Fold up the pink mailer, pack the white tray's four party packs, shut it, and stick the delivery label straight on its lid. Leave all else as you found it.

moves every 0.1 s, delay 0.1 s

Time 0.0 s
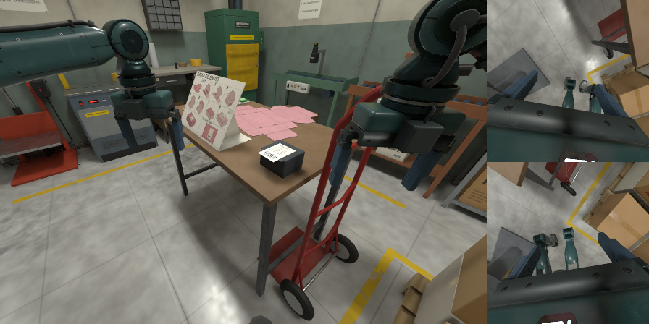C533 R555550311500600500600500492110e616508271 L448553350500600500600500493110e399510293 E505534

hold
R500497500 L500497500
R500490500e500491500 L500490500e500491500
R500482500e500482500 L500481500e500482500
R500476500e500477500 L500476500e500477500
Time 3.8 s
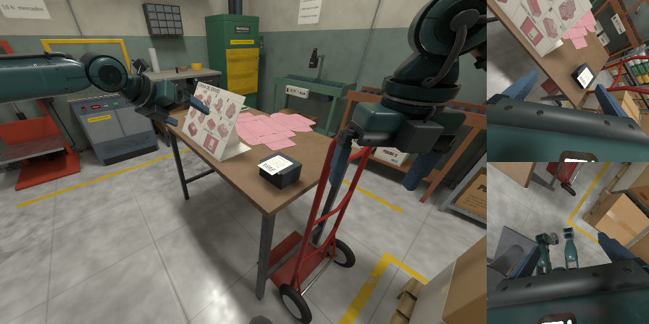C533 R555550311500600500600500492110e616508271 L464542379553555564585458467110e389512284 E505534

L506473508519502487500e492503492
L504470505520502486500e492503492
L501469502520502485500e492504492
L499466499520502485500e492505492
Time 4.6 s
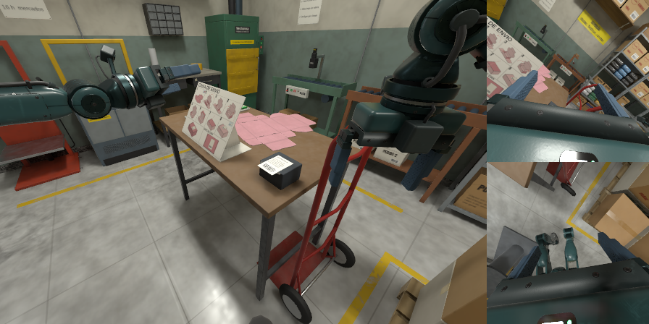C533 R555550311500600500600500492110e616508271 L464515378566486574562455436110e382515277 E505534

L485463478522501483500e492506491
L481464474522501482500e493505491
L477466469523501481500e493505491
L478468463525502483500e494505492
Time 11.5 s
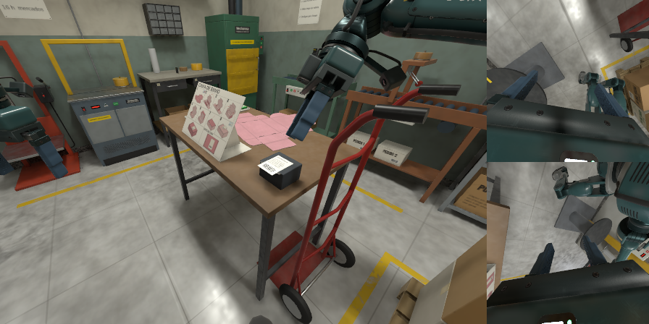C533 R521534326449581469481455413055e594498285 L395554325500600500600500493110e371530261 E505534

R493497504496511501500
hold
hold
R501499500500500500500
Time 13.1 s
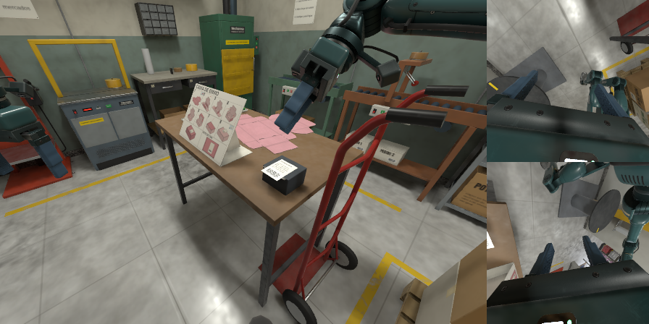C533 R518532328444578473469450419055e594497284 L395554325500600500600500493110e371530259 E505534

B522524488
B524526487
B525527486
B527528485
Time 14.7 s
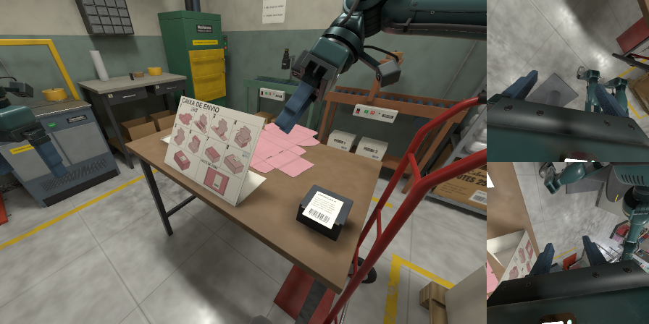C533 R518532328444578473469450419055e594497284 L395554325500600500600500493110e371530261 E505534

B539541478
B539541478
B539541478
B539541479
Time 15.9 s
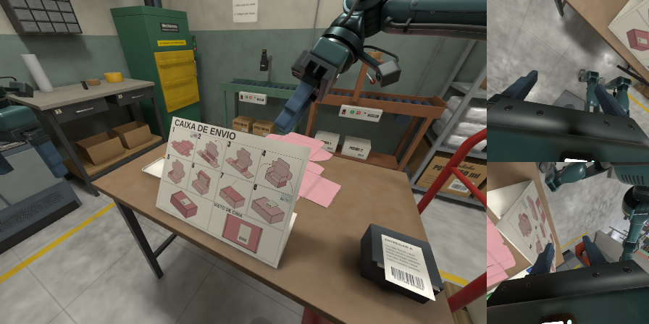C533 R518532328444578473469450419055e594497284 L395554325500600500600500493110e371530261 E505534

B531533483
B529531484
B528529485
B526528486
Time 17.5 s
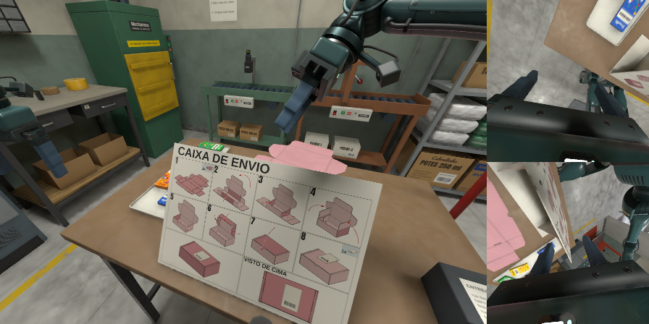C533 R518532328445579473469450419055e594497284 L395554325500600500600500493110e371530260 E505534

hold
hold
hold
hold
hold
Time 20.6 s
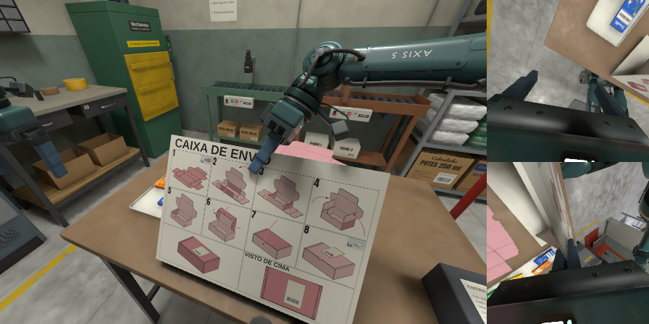C533 R506549324445579472470450419003e591501289 L395554325500600500600500493110e371530261 E505534

R521457505500501501500e506487487
R533464509500508501500
R540474513500516501500
R546486516500519500500
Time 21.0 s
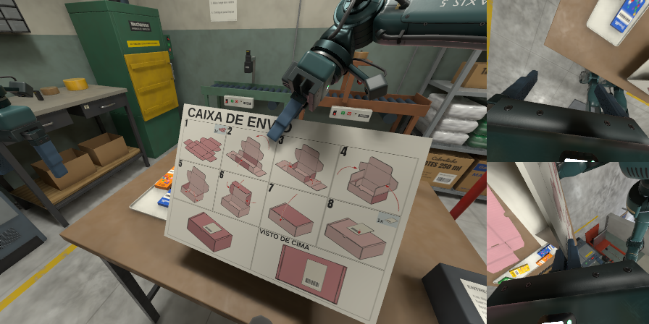C533 R519534328442579479461450422003e597497282 L395554325500600500600500493110e371530261 E505534

R549494518500519500500
R550498519499519501500e526504478
R550499519499520501500
R550498519500520500500
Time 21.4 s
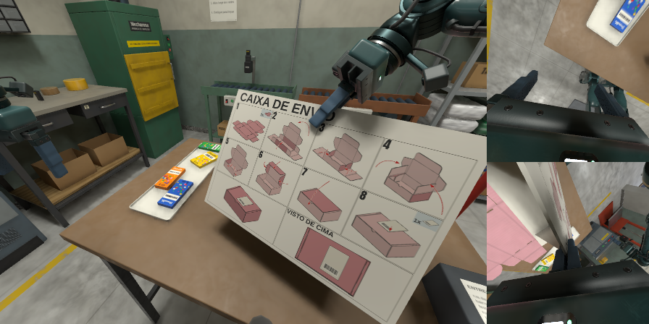C533 R539533336438578496441450437003e608499273 L395554325500600500600500493110e371530260 E505534

R550499518500519500500
R550499518500519500500
R550499518500519501500
R551498518500520501500
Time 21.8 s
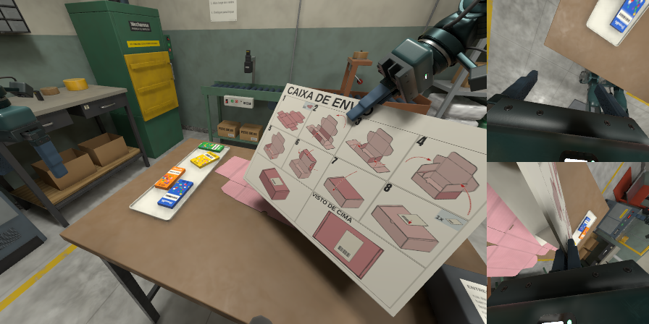C533 R561533344440579514425450456003e616502266 L395554325500600500600500493110e371530260 E505534

R551499518500520501500
R551499518500519500500e511512494
R551499518500519500500e510515497
R551499518500519501500e507511497
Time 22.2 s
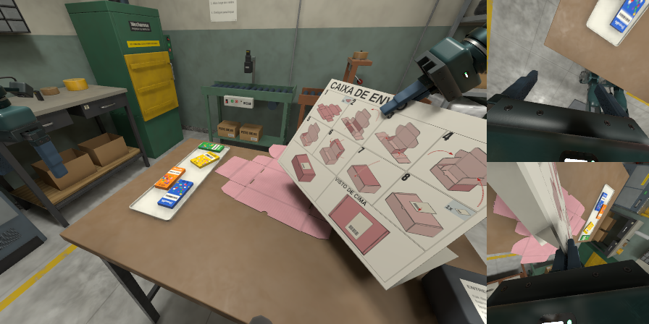C533 R580533350445579528416451476003e620505263 L395554325500600500600500493110e371530261 E505534

R551499518500519501500e503504498
R551499518500520501500
R552500517500520500500e502507503
R552502514500519500500
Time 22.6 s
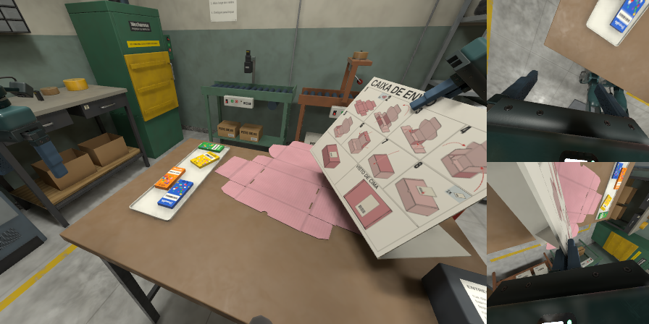C533 R604533359457579544413451504003e622509263 L395554325500600500600500493110e371530261 E505534

R553504511500519501500
R553508507501519501500
R551511504501516500500
R541510501500510500500
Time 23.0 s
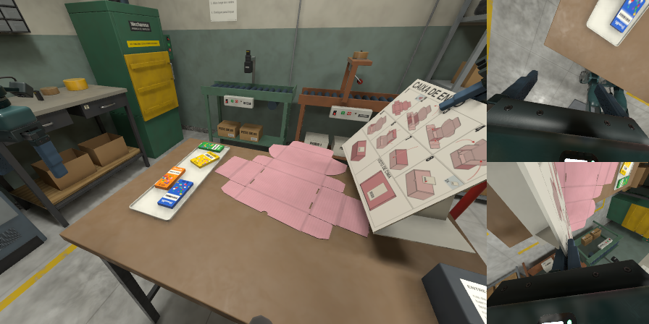C533 R627537362470579554417450526003e623512263 L395554325500600500600500493110e371530261 E505534

R528507500
R514503499
hold
hold
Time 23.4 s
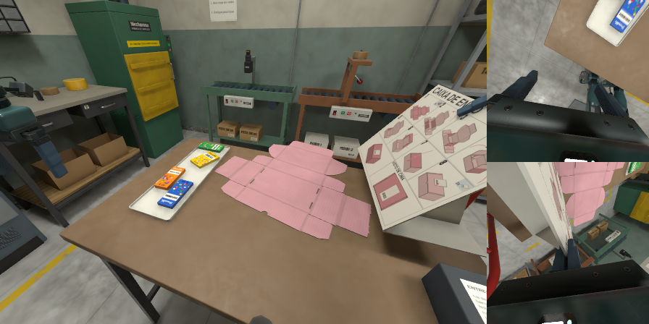C533 R634539362472579555418451529003e623514265 L395554325500600500600500493110e371530261 E505534

R499499500501500501500
hold
hold
R509505496
R519512491
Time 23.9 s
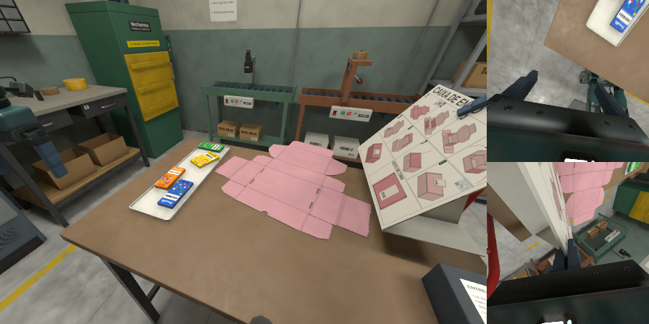C533 R635539362472579555418450529003e623514265 L395554325500600500600500493110e371530260 E505534

R524517489
R521519490
R515522493
R512525495
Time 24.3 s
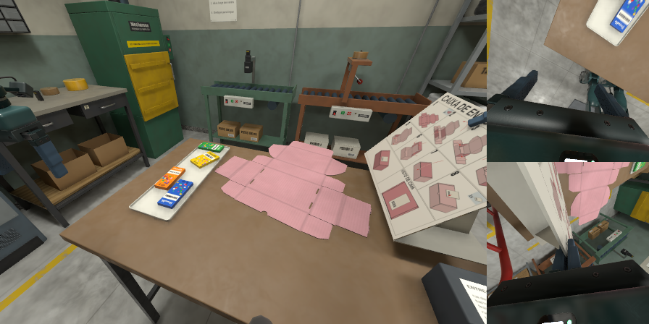C533 R644547358472578555418450529003e626519262 L395554325500600500600500493110e371530260 E505534

R506524497
R502520499e503505496
R499514500
R500509500500500500540
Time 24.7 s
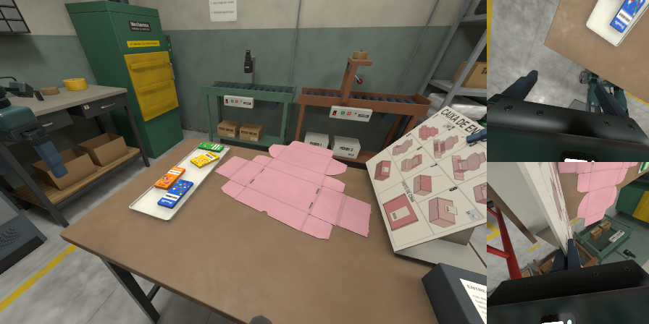C533 R646556357472578555418450529003e627522261 L395554325500600500600500493110e370530260 E505534

R500505499500500500540
R500502499500500500535
R500501500
hold
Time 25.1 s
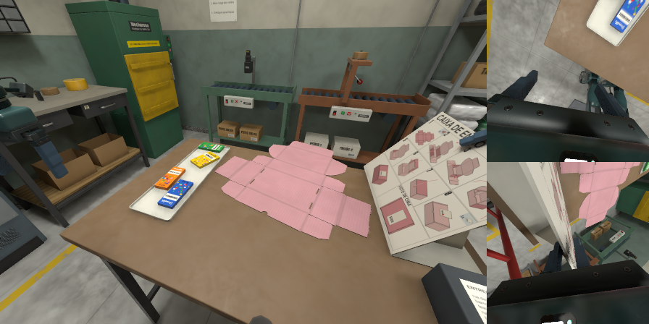C533 R646558357472578555418450529031e628522260 L395554325500600500600500493110e371530261 E505534

hold
hold
hold
R504489492
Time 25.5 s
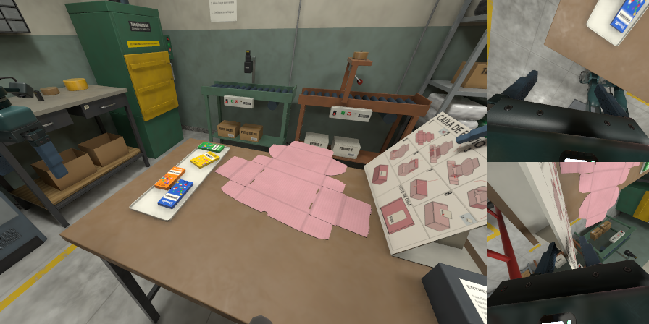C533 R646558357472578555418450529044e628522260 L395554325500600500600500493110e371530261 E505534

R508477484
R507467480
R501466482
R489467488499500500500
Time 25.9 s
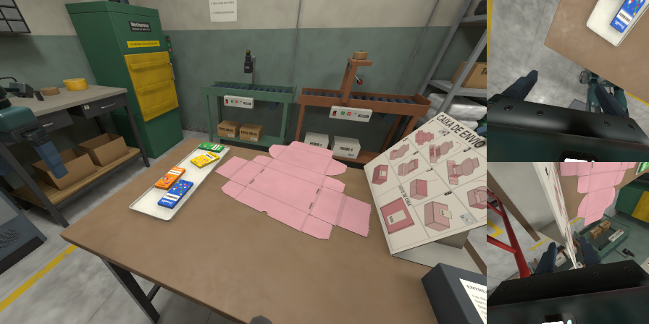C533 R648547350472578556418450529044e629520256 L395554325500600500600500493110e371530261 E505534

R478471493
R469479499
R464488503
R462496506
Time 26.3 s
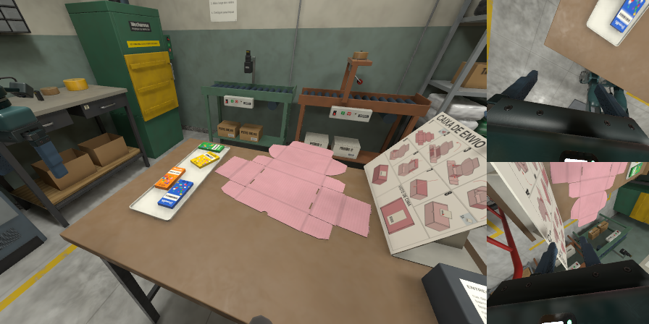C533 R636538349472579555418451529044e629517252 L395554325500600500600500493110e371530261 E505534

R461502508500498500500
R461508509502490497500
R461511509504481493460 L501501501500500500460
R461513508505472490460 L507506506501499500460
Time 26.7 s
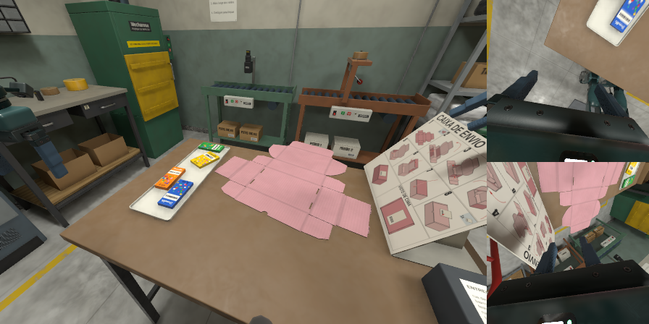C533 R620540353469579553413454516038e629517253 L395554325500600500600500493109e371530261 E505534

R460513508506466488461 L513511512502498501460
R461514508507464487500 L516514515502497502460
R461513508507463487500 L517514515502497501460
R461513507507463487500 L517515515502498501460
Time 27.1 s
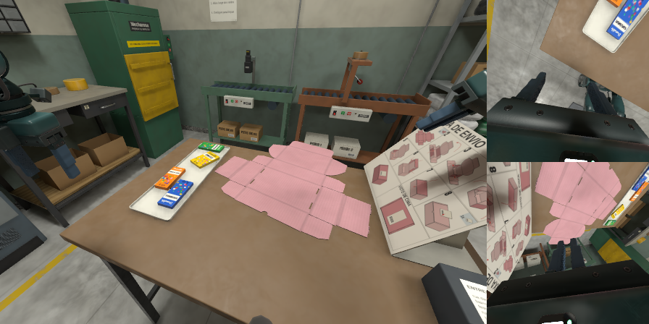C533 R603545356459581542410471466002e626517260 L401559330498600503600502497072e372529265 E505534

R462513507507463487500 L517515515503498501460
R463515507508463487500e485496525 L517514515503498501460
R464516508508463487500 L517513515503497501460
R465517508507464486500 L516514515502497501460
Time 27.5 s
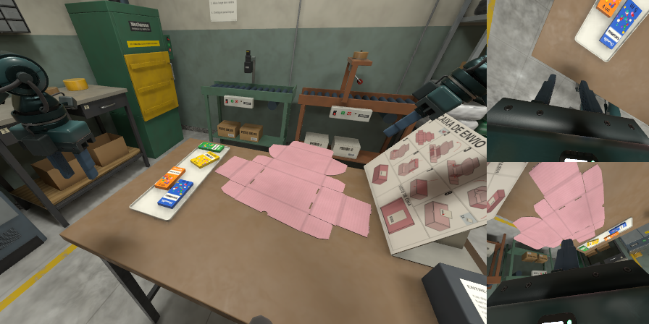C533 R588551359456585527438493422000e620516271 L409565337496600506600504500036e374529270 E505534

R467519509507464486500 L517514516502498501464
R469522510508463486500 L516514515502498501500
R470523511508463487500 L516514515503497501500
R471524511507463487500 L516515515503497501500
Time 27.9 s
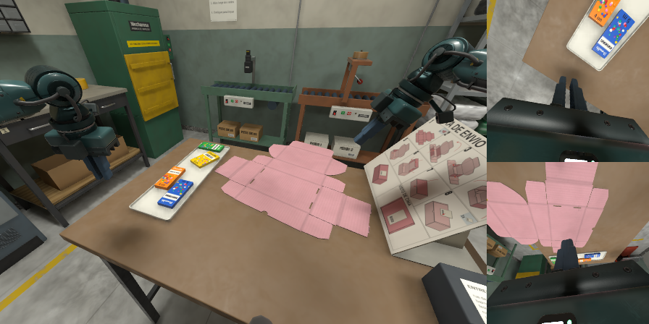C533 R574560363462592515487510401000e611517283 L416571343494599509600506504000e378528276 E505534

R472525511507464487500e473502525 L516516514503498501500
R473525512507464486500 L516516514502498501500e509497513
R473524512508463486500 L515517513502497501500
R472525512508463486500 L514517513503497501500
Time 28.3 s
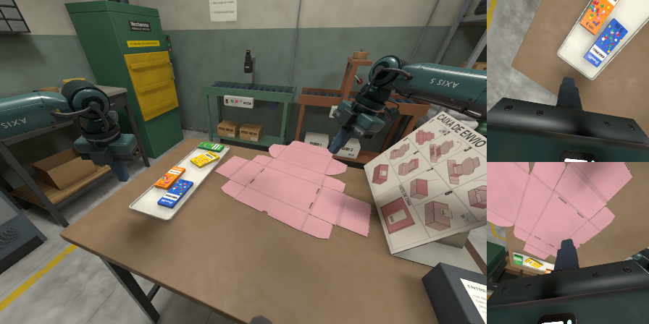C533 R563570368475597507542517411000e599519293 L422578349492599512599507508000e382527282 E505534

R473525513508464487500 L513519512503498501500
R473524513507464487500 L513519512503498501500
R473525513507464486500 L513521511502497501500
R474527513508463486500 L511521511502497502500
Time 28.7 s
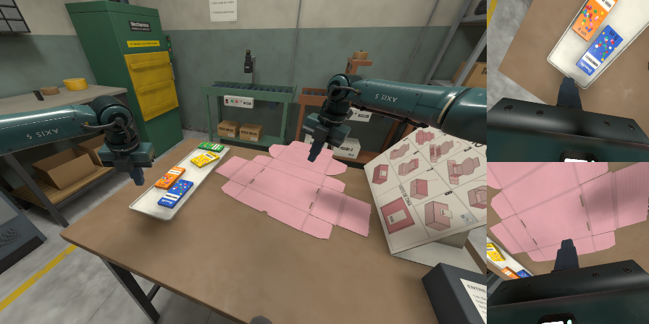C533 R551581373491599508584512447000e586523301 L428586354490598515599508512000e386529288 E505534

R477529512508463487500 L510522510502498502500
R481531511507464487500 L510522509503498501500
R484532510507465487500 L509522508503498501500
R488528507506471489500 L506519506502498501500
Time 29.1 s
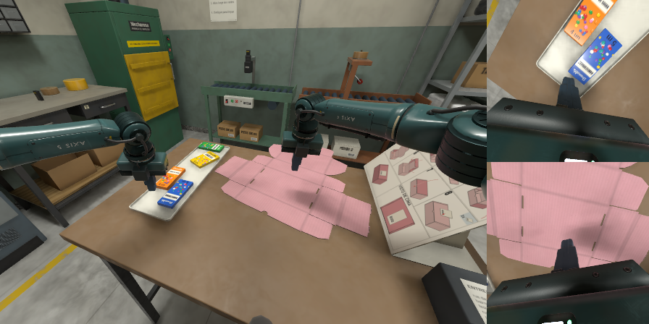C533 R543594378503598517600497498000e578528304 L432596358487598518598510516000e389532293 E505534

R492521504505479492500e494504502 L504514504
R497511502503489496500 L503507502501499500500
R499503500501496499500
R500500500
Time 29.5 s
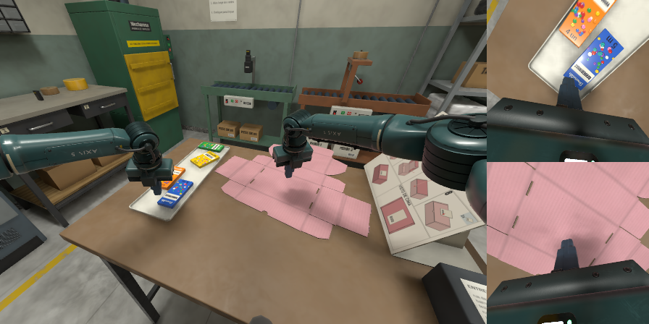C533 R541599379506597522598489518000e576529305 L433600360486597519598511518000e391533294 E505534

hold
hold
B500502497
B499506491
B499511484
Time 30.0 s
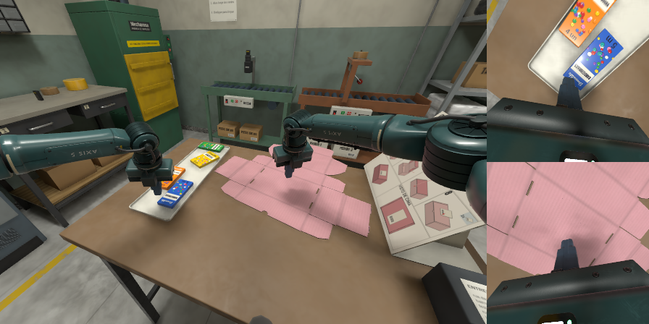C533 R541599379506597522598490518000e576529305 L433600360486597519598511518000e390533295 E505534

B498515478
R500500500 B498519472
B498523466
B498527461
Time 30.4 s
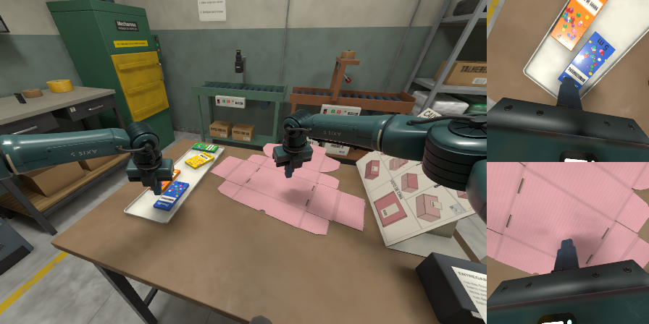C533 R541599379506597522598490518000e576529305 L433600360486597519598511518000e391533294 E505534

B497530456
B497533452
B497535448
B497537446
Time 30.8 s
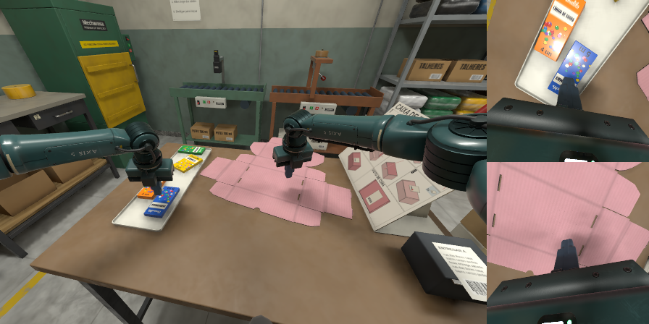C533 R541599379506597522598490518000e576529304 L433599360486597519598511518000e390533296 E505534

B497538443
B497539442
B497539442
B497539442
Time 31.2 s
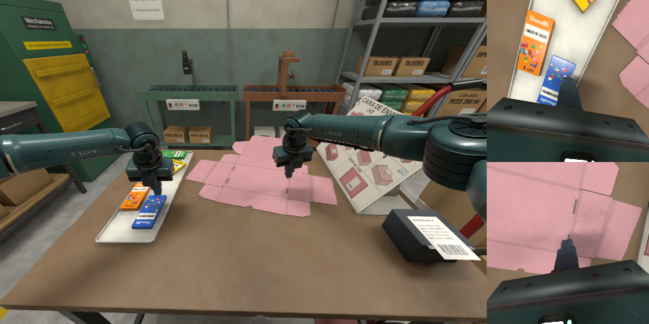C533 R541599379506597522598490518000e576529303 L433600360486597519598511518000e390533296 E505534

B497538443
B497537445
B497536448
B497534451
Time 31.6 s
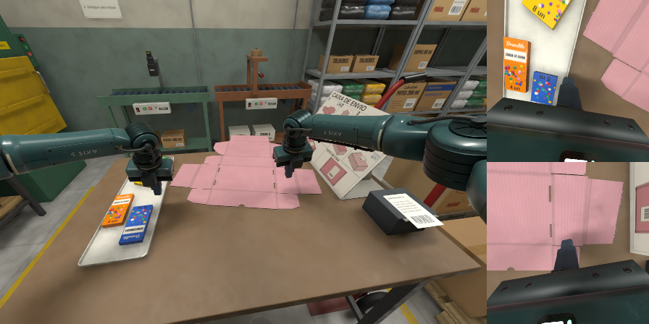C533 R541599379506597522598490518000e576529304 L433600360486597519598511518000e390533296 E505534

B498531454
B498528459
B498524464
B498520470
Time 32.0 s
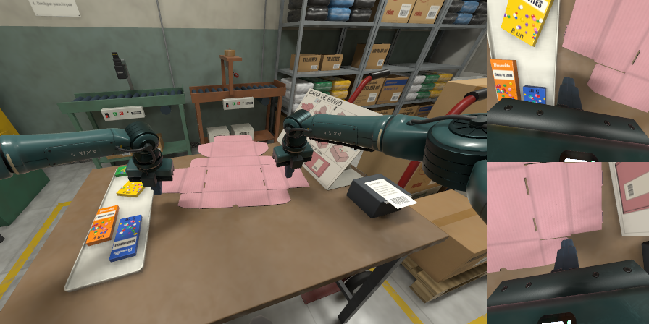C533 R541599379506597522598490518000e576529304 L433600360486597519598511518000e390533295 E505534

B498516475
B498512482
B499508488
hold
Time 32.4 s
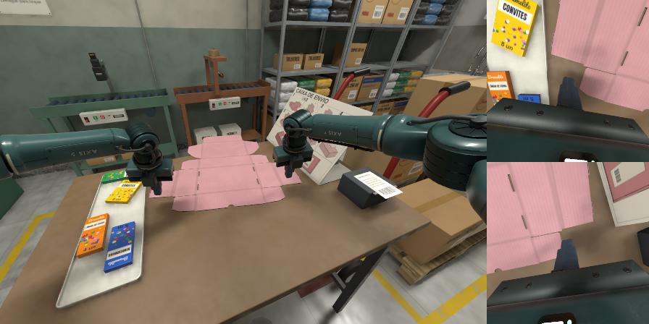C533 R541599379506597522598490518000e576529305 L433600360486597519598511518000e391533294 E505534

hold
hold
hold
hold
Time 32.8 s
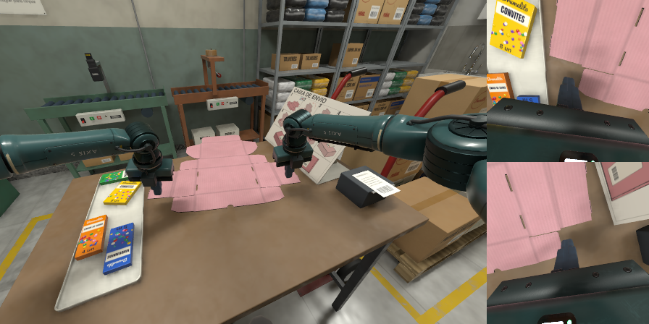C533 R541599379506597522598490518000e576529305 L433600360486597519598510518000e391533294 E505534

E500501
E495514
E487534
E481549
E482546
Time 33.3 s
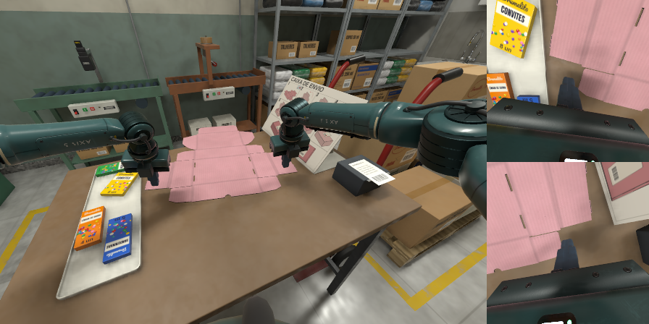C539 R535597382505597523597490521000e573527309 L428597358485597518597510522000e388531291 E502540

hold
hold
hold
hold
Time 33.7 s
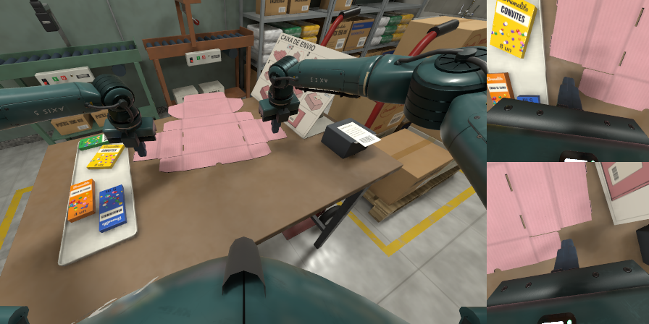C545 R529595384504597523596490525000e570525313 L423595356485597518596510526000e386529288 E500546

hold
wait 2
R503523497500501500500 L505519500500501500500
R505543494 L509536501
R504542494 L508536501500501500500
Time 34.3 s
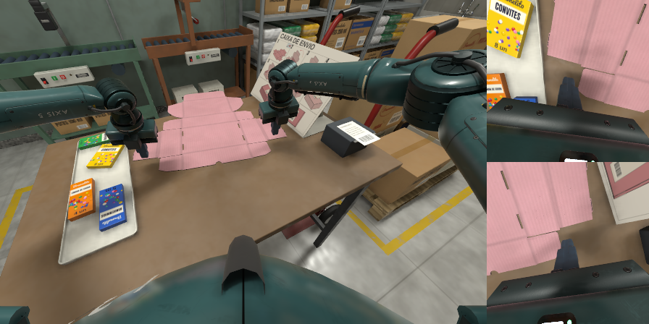C545 R529601383505597523596490525000e570527314 L424601356485597518596510525000e386530288 E500546

R502524498 L503523500
R500513499 L500513499
R500510500 L500510500
R500506501 L500506501
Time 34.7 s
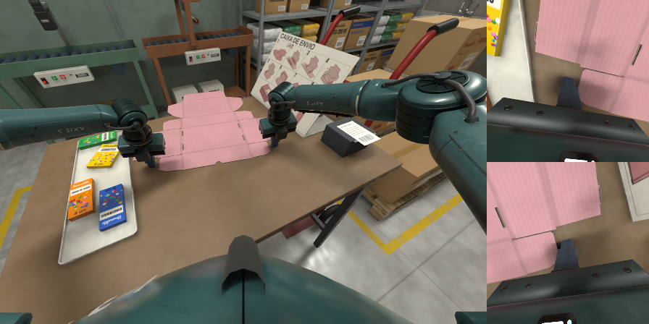C545 R530611383504597523596490525000e570533314 L425609357485597518596510524000e388535291 E500546

hold
hold
R495504499 L505504502
R491503498 L509503503
R487502497 L513502504
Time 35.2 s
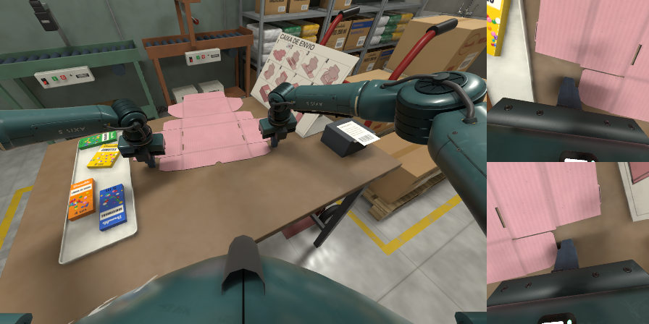C545 R530611383505597523596489524000e570533315 L425609357485597518596511525000e388535291 E500546

R487502498 L513502504
R491501498 L509501503
R494499499 L506499502
R494495499 L506495502
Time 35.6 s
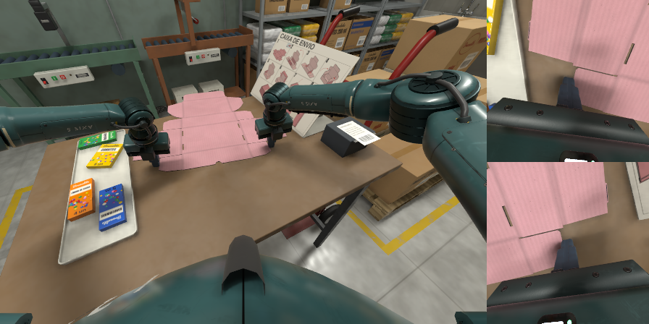C545 R527611382506597523596489524000e568533314 L429609357484597518596512525000e390535293 E500546

R494491499500500501500 L506491502
R493487498 L507486502
R491485497 L509484502
R489485496 L511484502
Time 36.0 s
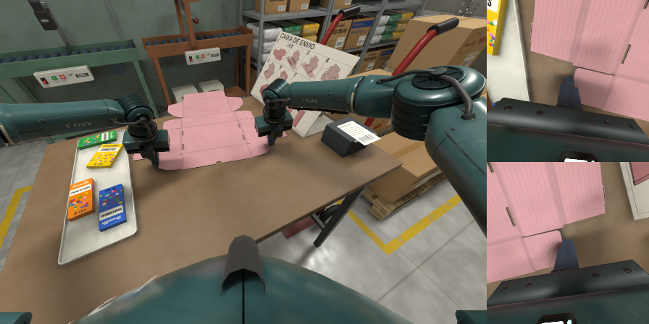C545 R527607382507597523596488523000e568530314 L429605358483597517596512525000e390533293 E500546

R489488496 L510487502
R490493497 L508492502
L506497501
R494501498
